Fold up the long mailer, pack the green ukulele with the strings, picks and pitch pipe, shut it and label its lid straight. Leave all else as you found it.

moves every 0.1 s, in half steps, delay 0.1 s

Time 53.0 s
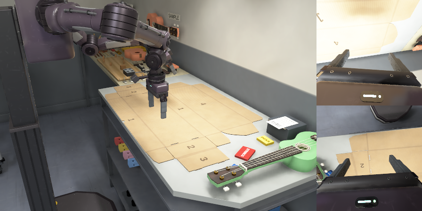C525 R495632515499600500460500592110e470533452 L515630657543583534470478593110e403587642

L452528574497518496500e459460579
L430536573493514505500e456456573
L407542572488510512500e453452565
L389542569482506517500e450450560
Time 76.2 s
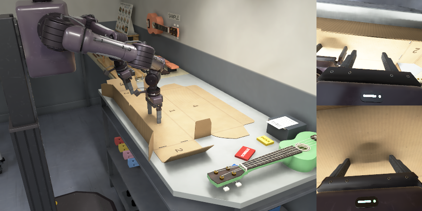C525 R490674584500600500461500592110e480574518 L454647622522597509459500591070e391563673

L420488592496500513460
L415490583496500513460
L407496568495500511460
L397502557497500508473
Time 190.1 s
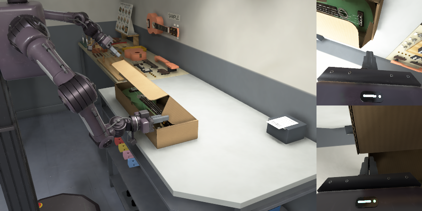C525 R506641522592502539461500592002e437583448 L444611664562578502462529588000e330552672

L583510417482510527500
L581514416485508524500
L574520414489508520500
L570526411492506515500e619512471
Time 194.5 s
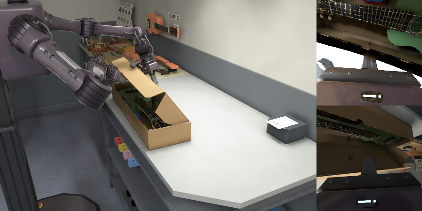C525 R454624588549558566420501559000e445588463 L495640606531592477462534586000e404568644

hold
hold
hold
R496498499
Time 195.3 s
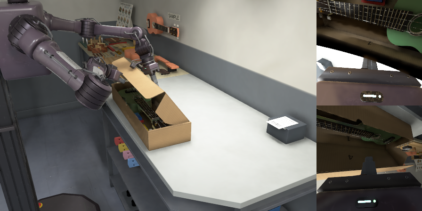C525 R454624588549558566419500559000e445588463 L495641606531592477462534586000e404568644

R475456483
R490448485
R515452492500502500500
R541476502500504500500
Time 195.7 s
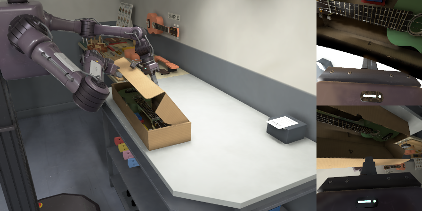C525 R452613585549557566420500560000e442590462 L495641606531592477462534586000e404568644

R554500512500504500500
R526524510 L496504499502502498500
R488538504500502500500 L493500495502506498500
R471542498 L487500494
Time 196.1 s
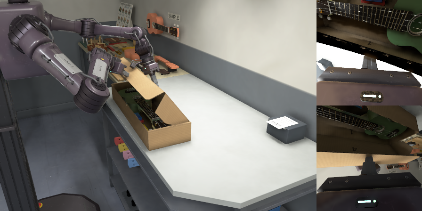C525 R458618587551558564421500562000e442590463 L495641606531592478464533587000e403568644

R468540501 L483498494
R470542502 L481498495
R472546504 L479500495
R477548505e511498517 L477504495498500500500
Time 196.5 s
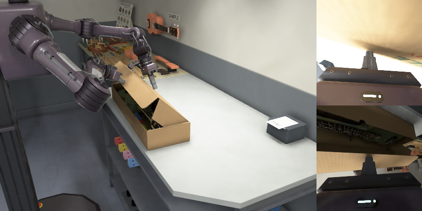C525 R454625586551558564422500562000e443589463 L492641604532592478464533587000e402569646

R480546505e509502519 L479506495
R486530504e504504512 L485504494
R492512503 L491502495
hold
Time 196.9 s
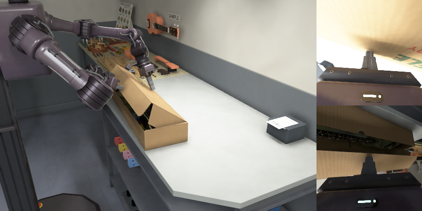C525 R451632587551558564422500562000e445589466 L490642604532592477464534587000e399570648

hold
R506514513500502500500 L493502497
R518524524500504500500
R524522523 L492504497
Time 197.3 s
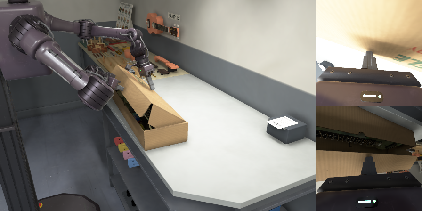C525 R452635589552558563423501563000e445591468 L490642604532592478464534587000e399570648

R525518519 L492508497
R527516516 L491510495
R526512512
R518508510 L492512501
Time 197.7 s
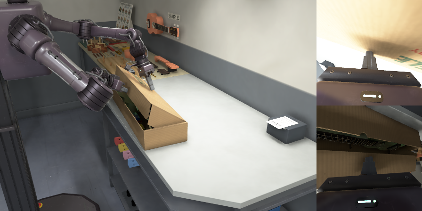C525 R457638591552558563423500563000e444592469 L489642603533592477465535587000e399571648

hold
hold
hold
R499512504 L488518500
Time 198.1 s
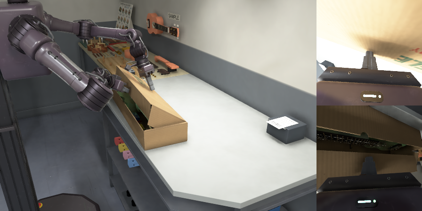C525 R457638591552558563423500563000e444592469 L489642603533592477464535587000e399571648

R494520503 L484526500
R492524503 L482528501
R490524503e504502512 L482528499
R488524502 L484528498
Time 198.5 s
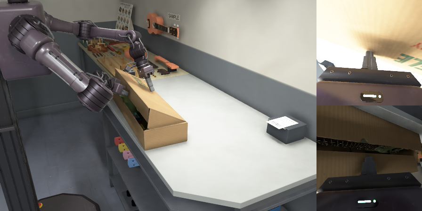C525 R455643591552558563423500564000e444593470 L489644602534591477465535587000e398572649

R485520496 L484530500
R473494466 L486530500
R470464430500502498500 L486530502
R490458404500508498500 L486534502
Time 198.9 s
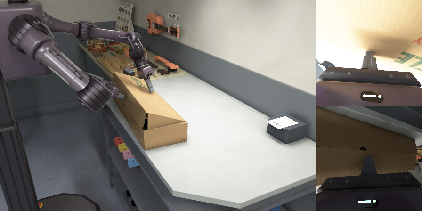C525 R450642583552558563423501564000e443591465 L488646602533591476465536587000e398573648

R507462396500512500500e485450421 L490530503
R521466396500516500500e478442418 L493524505
R531468396500518500500e468438418 L495524505
R535470396500518500500e458430417 L495524505
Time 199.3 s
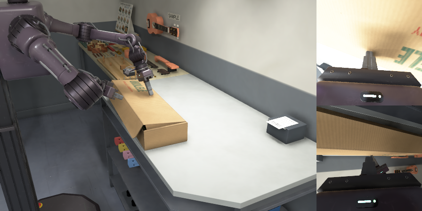C525 R455634559559558556430500572000e438578446 L487649602532592476465535587000e398574648

R536470398500518500500e450424422 L497524505
R536470398500518500500e441418428 L497526507
R535472404500516500500e439420440 L497530507
R522484442500510500500
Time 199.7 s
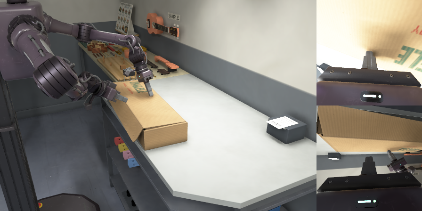C525 R463628536566558548441500581000e425560430 L487650602532591476465535587000e398574647

hold
hold
hold
hold
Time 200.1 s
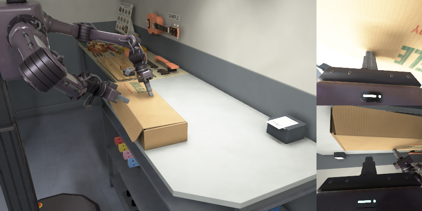C525 R464627534566558547442500581000e424558429 L487650602532592476465535587000e398574647

hold
hold
R502500502
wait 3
R488492554500494500500 L495516507
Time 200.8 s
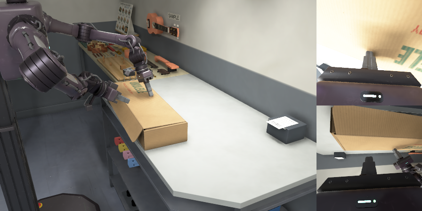C525 R464627534566558547442500581000e424558429 L487650602532592476465535587000e398574647

R473484607500486500500 L493504507502502502500
R464482627500482500500 L493492507
R457484623500482498500 L491480509502502500500
R448488619500484498500e565566598 L491470509
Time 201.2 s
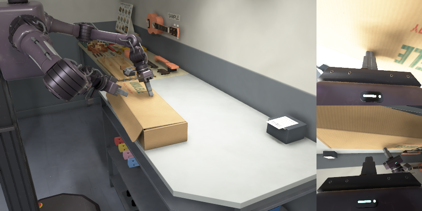C525 R459625556561558554434500575000e438574444 L487649602531592476466535587000e398573649

R444494615500484500500e555558603 L493468505
R444498615500482500500e539556603 L496470503
R449498606500484500500e520556596 L500472502500502500500
R467498565500490500500 L502482502
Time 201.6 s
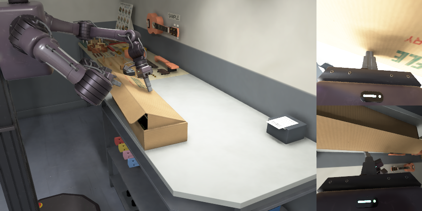C525 R447623582554558561425501566000e448586467 L486642603531592476466534588000e398571650

R487500520 L498494500
hold
L497498496
hold
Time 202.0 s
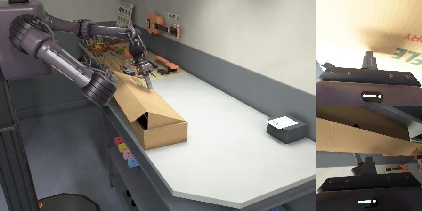C525 R445623588552558563423501564000e447588469 L487641604531592476467534588000e398570650

hold
R494502499 L496498501
R492502497
hold
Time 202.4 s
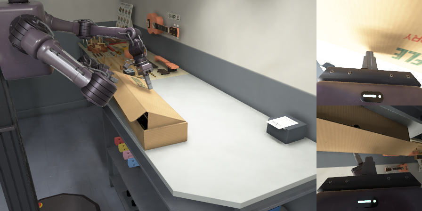C525 R445623587552558563423501564000e448587469 L487641603531592476467534588000e398570650

hold
hold
R488504504504500499500
R486508502506502497500
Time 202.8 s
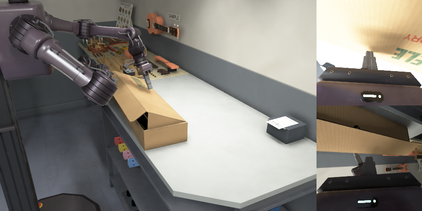C525 R444623587552558563423500564000e449586471 L487641603531592476467534588000e398570650

R491510495505504493500
R491512493505504493500e530472552
R491512495505504495500e518488552
R491512493505504493500e514490555
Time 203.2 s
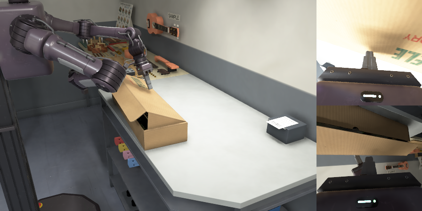C525 R443626587555553564424500565000e456579483 L487641604531592476467534588000e398571650

R491510493505504493500e508498553
R491510495505504495500e501506548
R489508495507504495500e496516539
R479506505510500497500e466564491
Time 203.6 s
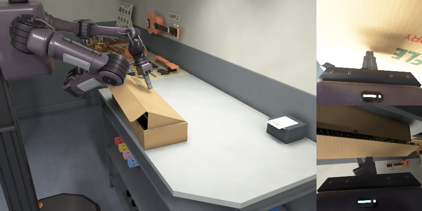C525 R442629586559548565426501567000e457580495 L486641604531592476467534588000e398570650

R477506505508502497500e432612433
R496512486505506491500e404616409
R496534474514512482500e393600429
R480558475523514474500e391584459 L498498498
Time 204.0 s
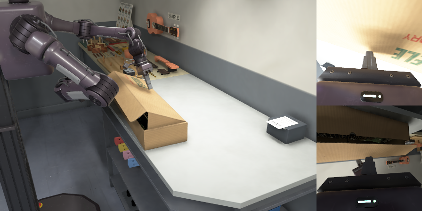C525 R440631585563541566428500569000e437604480 L486641603531592476467534588000e398570650

R478566485519510479500e409560475
R489568494510506488500e450530493
R506556501e489508508
R521540507502500500500
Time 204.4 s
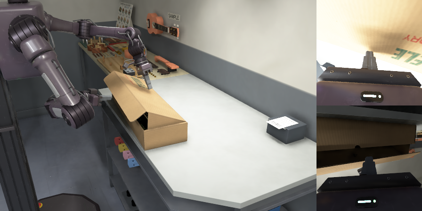C525 R437646583572525565433501574000e425612478 L486640604531592476467534588000e398570650

R534518511
R540498512
R532476510
R517460506
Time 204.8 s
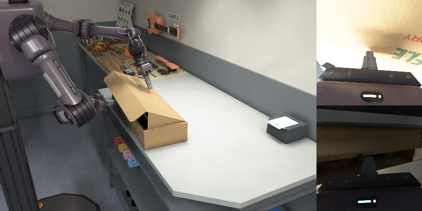C525 R445649585572524565433501574000e428610478 L487641603531592476467534588000e398570650

R509450505e522486499
R507448503e522486501
R508450503e518486497
R510454503e516488498
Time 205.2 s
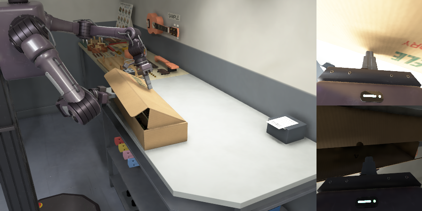C525 R447640586572525565433501574000e431608478 L486641603531592476467534588000e398570650

R513456504
R511458505
R487472496
R460488486
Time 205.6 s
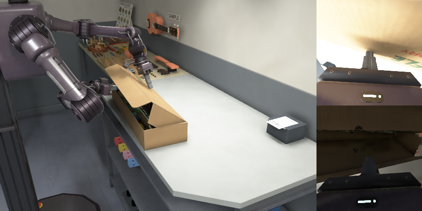C525 R449630587572525565433501574000e434606477 L487640604532592476467535588000e398570650

R447496481
R449494481e480514505
R466474489e486508502
R487454496498500502500e487506496
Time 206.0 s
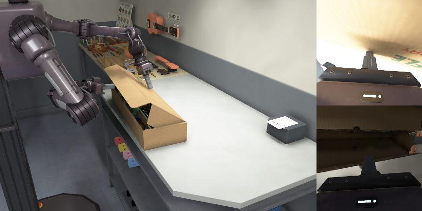C525 R439627583572525565432501574000e428610477 L487640603531592476467534588000e398570650

R505460505488494512500
R514478512479488521500
R516490512479488521500e546466495
R509498509484490516500e544464494
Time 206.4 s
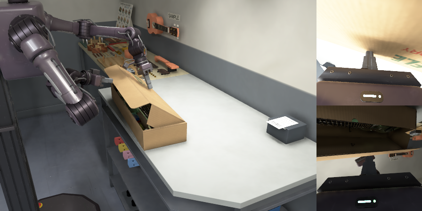C525 R441620585564539566428501570000e433606476 L487640603531592476467534588000e398570650

R507500507486492514500e532468483
R505498507486492514500e514476472
R505498507486492512500e482496460
R504500501489494510500e462514461
